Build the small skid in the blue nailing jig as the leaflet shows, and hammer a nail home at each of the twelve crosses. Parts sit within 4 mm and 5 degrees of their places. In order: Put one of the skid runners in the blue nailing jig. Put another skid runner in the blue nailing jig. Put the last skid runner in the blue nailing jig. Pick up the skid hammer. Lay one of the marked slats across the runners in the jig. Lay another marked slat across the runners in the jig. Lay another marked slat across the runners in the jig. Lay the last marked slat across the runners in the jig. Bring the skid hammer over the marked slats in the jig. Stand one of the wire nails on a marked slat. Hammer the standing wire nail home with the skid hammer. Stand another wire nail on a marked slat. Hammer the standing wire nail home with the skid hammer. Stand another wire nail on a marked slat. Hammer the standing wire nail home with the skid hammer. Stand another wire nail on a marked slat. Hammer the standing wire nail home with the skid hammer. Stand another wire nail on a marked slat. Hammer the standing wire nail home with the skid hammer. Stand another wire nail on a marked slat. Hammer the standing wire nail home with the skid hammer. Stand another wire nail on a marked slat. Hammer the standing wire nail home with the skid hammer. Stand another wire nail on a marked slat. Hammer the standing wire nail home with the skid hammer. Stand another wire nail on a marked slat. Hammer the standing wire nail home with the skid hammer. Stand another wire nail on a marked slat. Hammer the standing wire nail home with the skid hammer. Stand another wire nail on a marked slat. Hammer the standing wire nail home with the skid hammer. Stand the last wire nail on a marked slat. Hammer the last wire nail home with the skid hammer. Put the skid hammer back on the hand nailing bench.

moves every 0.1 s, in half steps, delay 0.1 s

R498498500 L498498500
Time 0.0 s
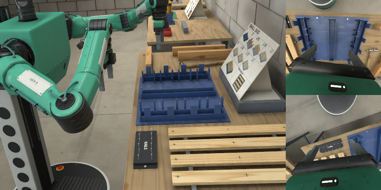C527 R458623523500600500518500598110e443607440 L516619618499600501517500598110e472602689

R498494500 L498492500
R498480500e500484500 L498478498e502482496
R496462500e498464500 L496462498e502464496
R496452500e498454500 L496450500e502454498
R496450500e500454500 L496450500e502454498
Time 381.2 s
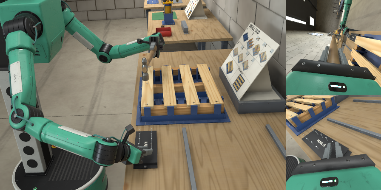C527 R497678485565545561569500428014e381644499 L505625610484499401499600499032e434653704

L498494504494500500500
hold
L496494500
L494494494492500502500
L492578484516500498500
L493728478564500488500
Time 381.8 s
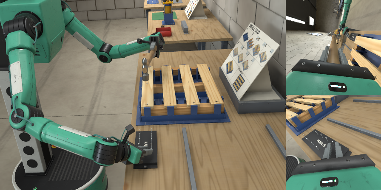C527 R497678485565545561569500428014e381644499 L505625609484499401499600499032e434652704

L496672492548500491500
L500402512466500505500
L500372514464500507500
L496590500534500493500e517484520
L494634498542500493500e511490522
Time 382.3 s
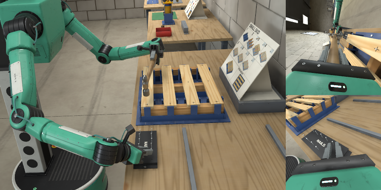C527 R497678485565545561569500428014e381644499 L504636608484508402502600508033e433653704

L502402514470500507500
L503288520438500512500
L498356516462500505500
L494456508
L498494504496500500500
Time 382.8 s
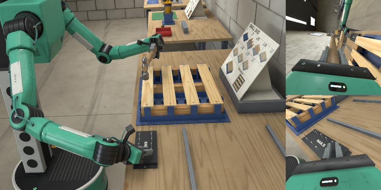C527 R497678485565545561569500428014e381644499 L504625609483497401499600497032e433653703

hold
hold
L494492504
L492518506500500500500
L496648494540500493500
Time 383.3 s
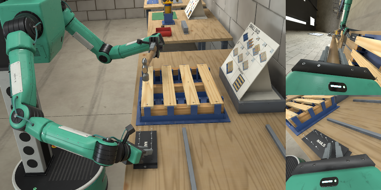C527 R497678485565545561569500428014e381644499 L504625609483498401500600498032e434653704

L498740488570500488500
L498552500512500500500
L496348514464500509500e508494492
L498464504510500498500e520482513
L498654494558500488500e517482520
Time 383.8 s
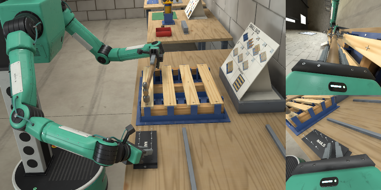C527 R497678485565545561569500428014e381644499 L504638609483508402500600508033e432654705

L498552504514500500500e502498504
L500320516448500509500e501500480
L498312516452500507500
L494408510478500503500
hold
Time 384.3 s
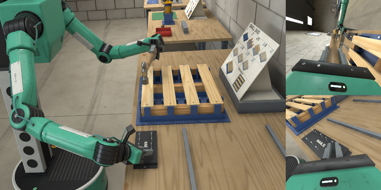C527 R497678485565545562569500428014e381644499 L504626609483499401500600499032e434652704

hold
L498496502494500500500
L498494502492500500500
L498494502490500502500
L500494500490500502500
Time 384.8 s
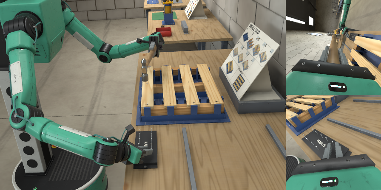C527 R497678485565545561569500428014e381644499 L504625610484500401500600500032e434652705

L500578492518500498500
L498726482566500488500
L496670492548500491500
L498404510466500505500e502500492
L498372512462500507500e508496496
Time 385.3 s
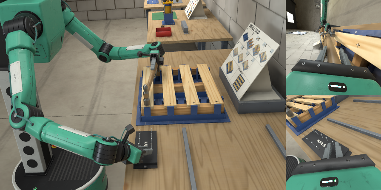C527 R497678485565545561569500428014e381644499 L504653608484525404505597524043e433653706

L496590498534500493500e512488512
L496636496540500493500e504496508
L500402512468500507500e502502486
L500288518440500512500e505500474
L496354516462500505500e510494482
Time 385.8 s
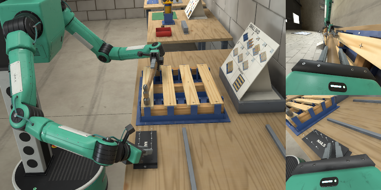C527 R497678485565545561569500428014e381644499 L505643608483512402501599512035e433653706

L494454508e504498490
Le502500494
L500492504
hold
L494492500
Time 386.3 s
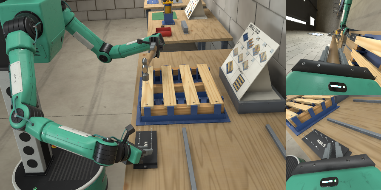C527 R497678485565545561569500428014e381644499 L505625610483499401499600499032e434652705

L492576492518500496500
L493726480566500488500
L498670492548500493500
L500404510466500507500
L498372514464500507500
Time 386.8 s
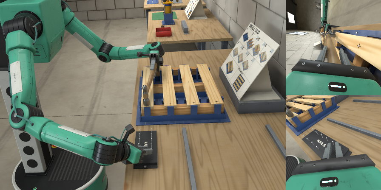C527 R497678485565545561569500427014e381644499 L504653607484524404504597524042e433653706

L496592498536500493500
L496636496544500493500
L500400512470500505500
L500372514466500507500
L496590498536500493500e519484520
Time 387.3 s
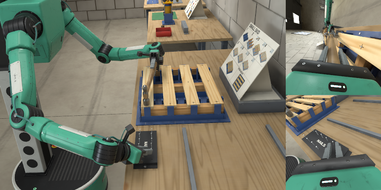C527 R497678485565545561569500428014e381644499 L504643608484512402502599512036e432654704

L496634496544500493500e513488522
L500404512470500505500e506498494
L501288520440500512500e505498478
L496356516464500505500e510494484
L496452508486500500500e504498490
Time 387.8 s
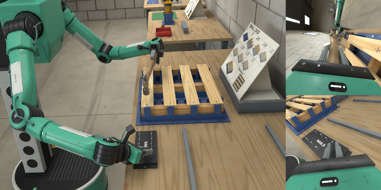C527 R497678485565545561569500428014e381644499 L504630609483501401499600501032e434653705

Le504498494
Le504498494
Le500500492
Le500502490
Le500502488
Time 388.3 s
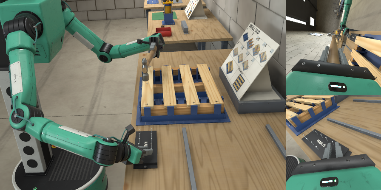C527 R497678485565545561569500428014e381644499 L505625609483498401500600499032e434652705

Le500502490
Le500502490
Le500502490
L496492504e500502490
Le500502490
hold
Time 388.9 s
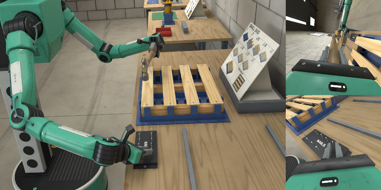C527 R497678485565545561569500428014e381644499 L504625609483498401500600498032e434652705

hold
L496494502494500502500e498504492
L494520502502500502500e498504498
L494650490542500495500e498500514
L496740484570498490500e504494516
L498550500512498500500
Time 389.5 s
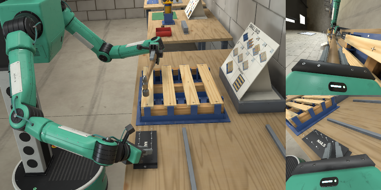C527 R497678485565545561569500427014e381644499 L503646608483520404502598520033e434652707

L496350516462500509500
L498466506506500498500
L496652490558500488500
L498548502516500500500
L500344518454500509500
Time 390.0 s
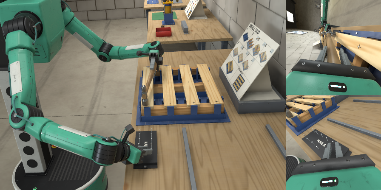C527 R497678485565545561569500427014e381644499 L503653607484526405503596526044e434652707

L498466508500500500500
L496656492556500488500
L498552502516500498500
L500318518448500509500e504500484
L499312520450500509500e510494486
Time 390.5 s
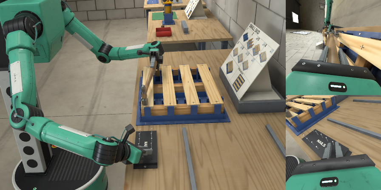C527 R497678485565545561569500428014e381644499 L504643608484515402501599515034e433653706

L494408512
hold
L500494502496500500500
hold
L498494502492500500500
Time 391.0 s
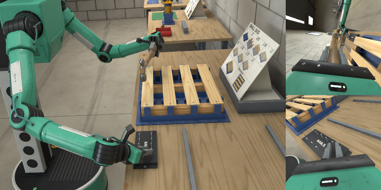C527 R497678485565545561569500428014e381644499 L504625610483501401498600501032e434652705

L506494502490500500500
L514520498498500500500
L508648486540500491500
L494740484570500484500
L494554500512500498500e502500508
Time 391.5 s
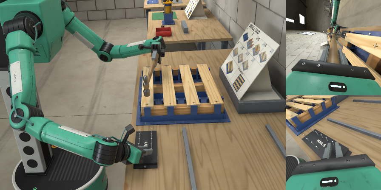C527 R497678485565545561569500427014e381644499 L506646607484521404503598520033e435651705

L498352514458500511500e508494494
L498464506504500498500e516486508
L490654492558500486500e510488516
L494552504516500500500e502500506
L500344516454500509500e506498484
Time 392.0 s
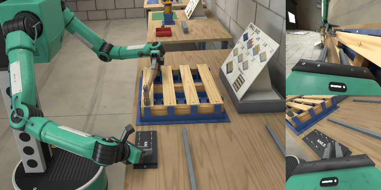C527 R497678485565545561569500428014e381644499 L505653607484525404505597524042e435651706

L498468506498500500500e510492502
L490656492554500489500e508492510
L494554502514500500500
L503318520444500512500
L503312520448500509500
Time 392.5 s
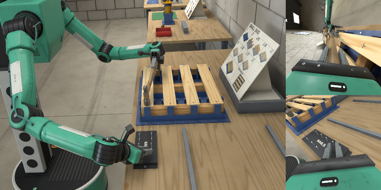C527 R497678485565545561569500428014e381644499 L505643608484513402502599513035e434652706

L496410512
L496490506494500502500
hold
hold
L494494504
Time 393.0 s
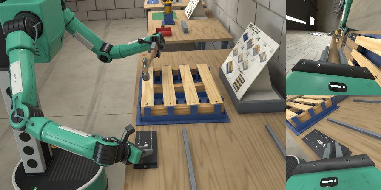C527 R497678485565545561569500428014e381644499 L506625609484499401499600499032e435652703

L490518506500500498500
L490650494540500491500
L492742486570500488500
L496554500514500500500e506496510
L498348514458500509500e510494494
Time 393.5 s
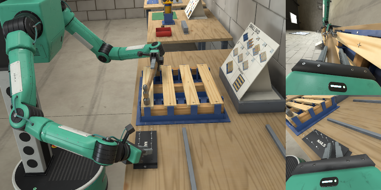C527 R497678485565545561569500428014e381644499 L504653608484522404504597522042e433653706

L500464504502500498500e516486508
L494654492554500489500e512488512
L496552504516500500500e502498504
L503316520444500512500e503500478
L501310520446500509500e507498480
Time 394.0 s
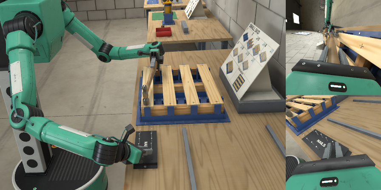C527 R497678485565545561569500428014e381644499 L504643609483514402502599513035e433652707

L496408512e508496486
Le502500492
L500492504
L498520498502500500500
L496648482542500493500
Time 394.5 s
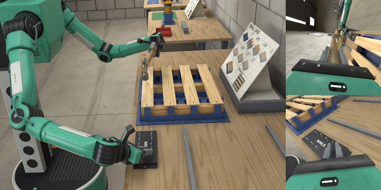C527 R497678485565545561569500428014e381644499 L505625610483499401500600499032e434652705

L495740476570500486500
L498554498512500498500
L499324522446500511500
L501310526452500509500
L496434512486500502500
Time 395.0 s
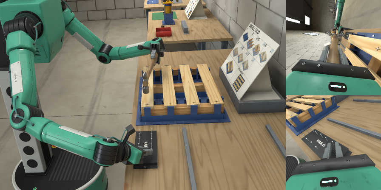C527 R497678485565545562569500428014e381644499 L505629609483500401500600500032e433653704

L496644486544498493500
L495738478574500486500
L496550500514500498500e506494512
L499316522444500512500e506496492
L501308526448500509500e510494486
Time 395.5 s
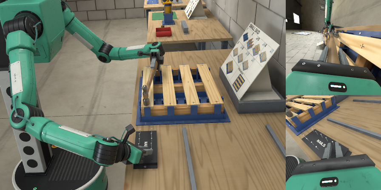C527 R497678485565545561569500428014e381644499 L505643608484513402502599513035e433653706

L496406514474500503500e508496486
L496488504e502502492
Le504498492
hold
hold
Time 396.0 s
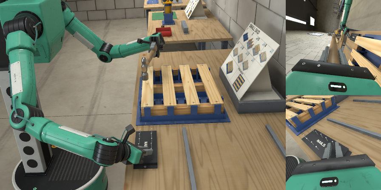C527 R497678485565545561569500428014e381644499 L505625610483499401499600499032e434652705

L498494504
L500520502500500500500
L498650490542500493500
L494740486570500486500
L496550500512500498500
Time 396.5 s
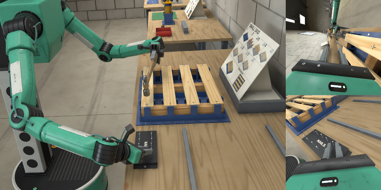C527 R497678485565545561569500427014e381644499 L505646608483520403503598520033e435652707

L498350514464500509500
L498464504510500498500
L494654494558500488500
L496550504516500500500
L500320518448500509500e504498486
